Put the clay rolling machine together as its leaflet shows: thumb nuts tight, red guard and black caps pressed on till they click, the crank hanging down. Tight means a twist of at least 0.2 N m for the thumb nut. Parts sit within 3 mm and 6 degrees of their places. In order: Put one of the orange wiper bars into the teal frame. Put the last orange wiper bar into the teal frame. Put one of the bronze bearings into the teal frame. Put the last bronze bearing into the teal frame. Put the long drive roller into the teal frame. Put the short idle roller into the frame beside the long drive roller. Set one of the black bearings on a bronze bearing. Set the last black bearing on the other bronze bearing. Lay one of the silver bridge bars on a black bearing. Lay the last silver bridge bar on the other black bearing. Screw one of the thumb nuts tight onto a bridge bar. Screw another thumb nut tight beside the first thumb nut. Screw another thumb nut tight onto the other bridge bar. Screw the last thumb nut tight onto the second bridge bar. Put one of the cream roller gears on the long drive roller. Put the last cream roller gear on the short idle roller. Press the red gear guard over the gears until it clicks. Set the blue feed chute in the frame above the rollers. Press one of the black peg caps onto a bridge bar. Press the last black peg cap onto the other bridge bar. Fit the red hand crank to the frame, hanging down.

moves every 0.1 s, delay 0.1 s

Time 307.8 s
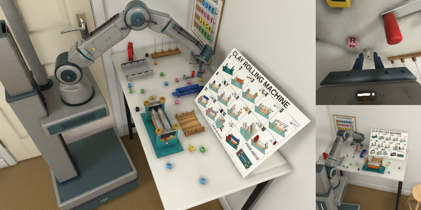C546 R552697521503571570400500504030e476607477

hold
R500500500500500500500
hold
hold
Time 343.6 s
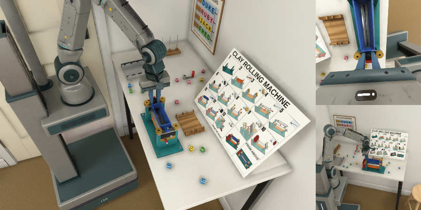C546 R493673421500600500405500468017e432572467

R500508500
hold
hold
R500506500
R500505500
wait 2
R501500500
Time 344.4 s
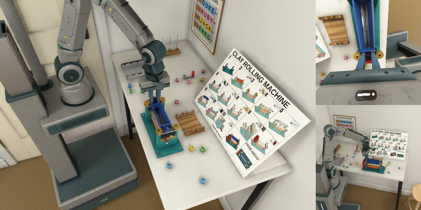C546 R493674421500600500405500468017e432572467

hold
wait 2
R500500500
hold
hold
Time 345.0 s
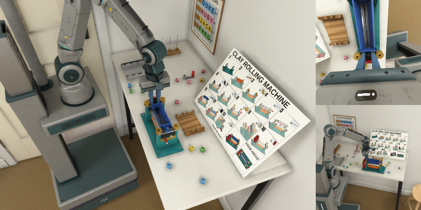C546 R493674421500600500405500468017e432572467

hold
R500500500500500500514
R500500500500500500504
hold
hold
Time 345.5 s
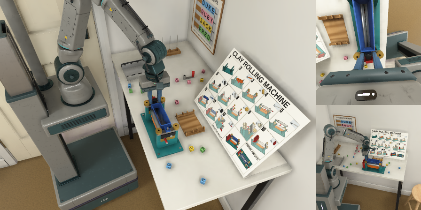C546 R493674421499600500405500468021e432572467

R500498500
R500492500
R500487500
R499487500
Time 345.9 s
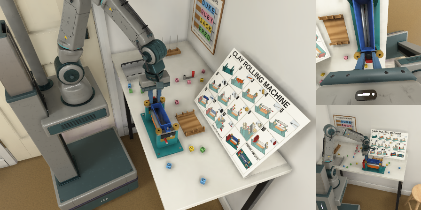C546 R493672421499600500405499468021e431571467

R500491500
R500495500
hold
hold
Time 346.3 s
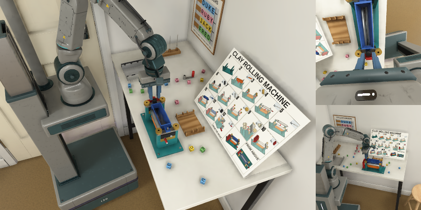C546 R493668421499600500405500468021e429570466

R500500501500498500511
R499500509500491500500
R498500519500482500500
R497500530500471500500
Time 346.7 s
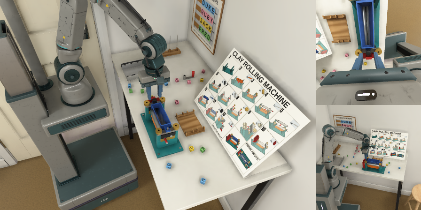C546 R493668422499600500407499462032e428570466

R496500539500463500500
R496500543500459500500
R495500544500457500500
R495500544500457500500
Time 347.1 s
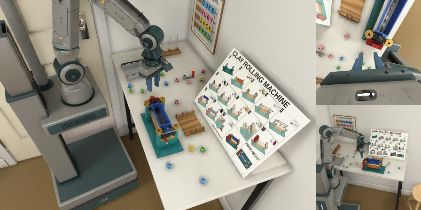C546 R491668438500600500438500422032e419568464

R496499544500457500500
R496500544500457500500
R496500544501457500500
R495500544501458500500
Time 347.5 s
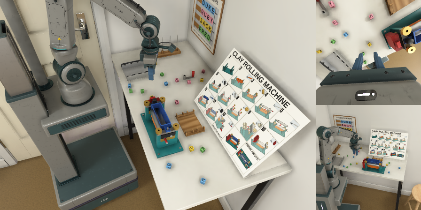C546 R490668456500600499498499400032e413566463

R495500543500458500500
R496500544500457500500
R496500544500457500500
R495500544500457500500
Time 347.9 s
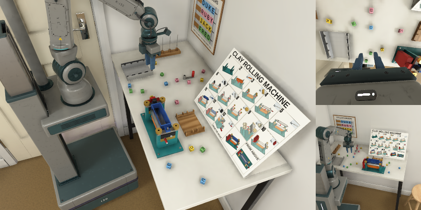C546 R488668475500600500558500419032e412566465

R495500544500457501500
R496500544500457501500
R496500544501458500500
R495500543501458500500
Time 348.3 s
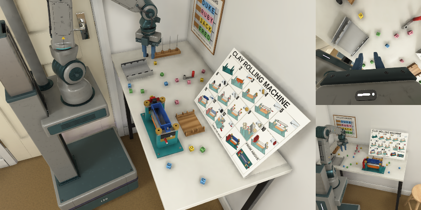C546 R486668494499600499595501470032e413567469

R496500543500457500500
R496500544500457500500
R495500544501457500500
R495501544501457500500e507506520
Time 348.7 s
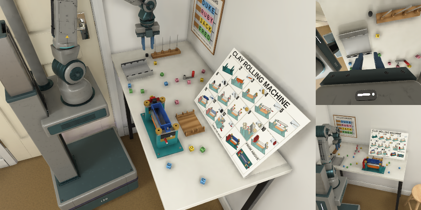C546 R484668513499600499594501533032e416568475

R496503544500457500500
R496508541500457500500
R497514535501457500500
R498522527501457500500
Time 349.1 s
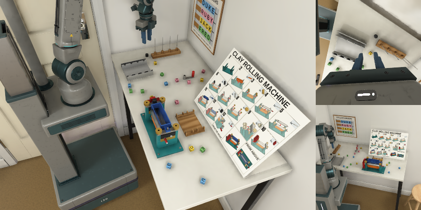C546 R482670532499600499555502583032e420571484

R498529520500458500500
R499532514500461500500
R499531511501466500500
R499525507501480500500
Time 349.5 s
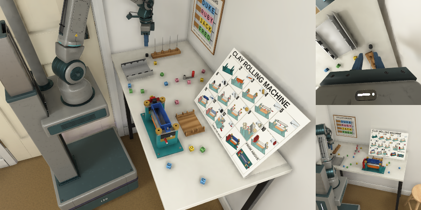C546 R481681541499600498496502600032e427575491

R500518502501493500500
R500510500
hold
hold
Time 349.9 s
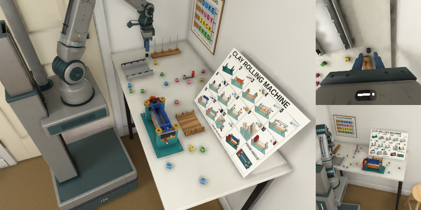C546 R481690543499600499478501598032e431578494

hold
R500507500500500499500
R500515500
R500519500
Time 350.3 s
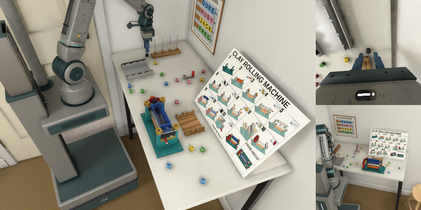C546 R480692543500600499478501598032e431578494

R500519500
R500515500
R500511500e502504508
R500506500
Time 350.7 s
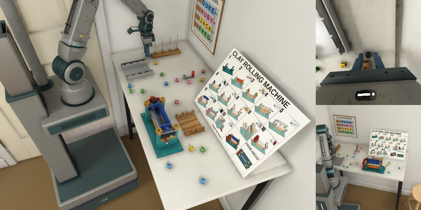C546 R481699543500600499478501598032e434581498

hold
hold
R500500499500500500468
R500500500
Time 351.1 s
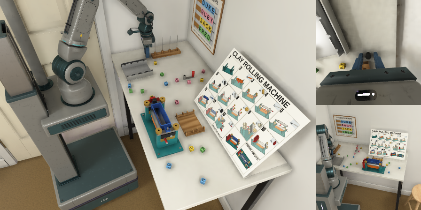C546 R480700543500600499478501598032e434581499

hold
hold
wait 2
R500491500
R501480499500502500500
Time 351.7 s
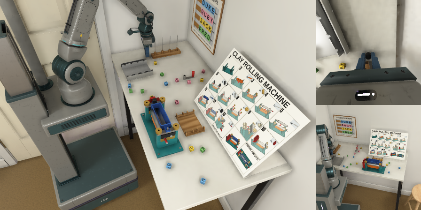C546 R480700543500600499478501598017e434581499

R502468494500513500500
R502461488500526500500
R502457484500535500500
R502457482500540501500
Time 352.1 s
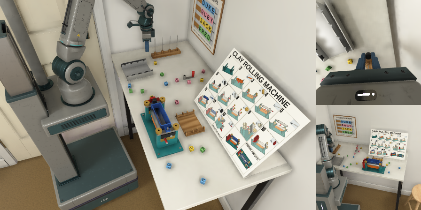C546 R481688541500600500497500600017e429576493

R503462477499542501500
R504470472499542501500
R506477463500542500500
R507483455500542500500
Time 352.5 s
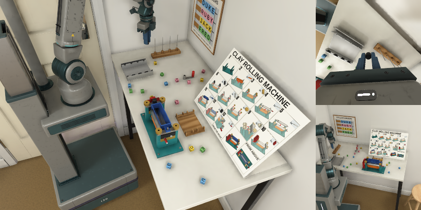C546 R482671531499600499555501583017e421571485

R508488448500541500500
R509492444499540501500
R509496441499539501500
R509499442499539500500
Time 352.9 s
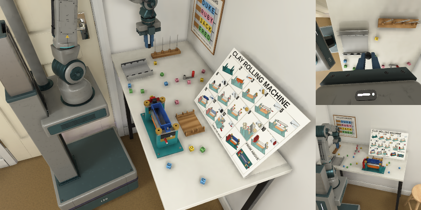C546 R486666509499600500593501536017e416568474

R509500442500541500500
R509500442500542500500
R509500442499542500500
R509500443499542500500
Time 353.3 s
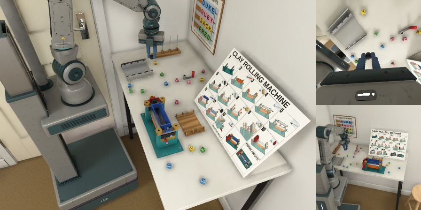C546 R490665484499600501597501476017e414567467

R509500443499542500500
R509500443500542500500
R509500443500542500500
R509500443499542500500e517504504
